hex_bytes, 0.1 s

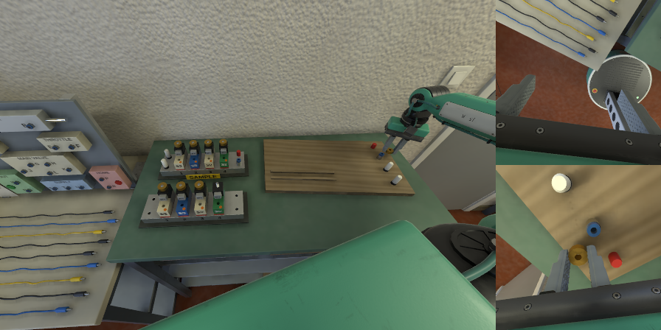R 543 510 526, 1 100 -1, -89 1 45, 23. L -534 271 78, 0 100 0, 94 0 34, 110. Base. Head -20 49. Camera 561, 0 75 66, 100 0 0

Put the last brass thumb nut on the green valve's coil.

89D89373B7FE7FE7C6FF8800800800800800800000800800800800800
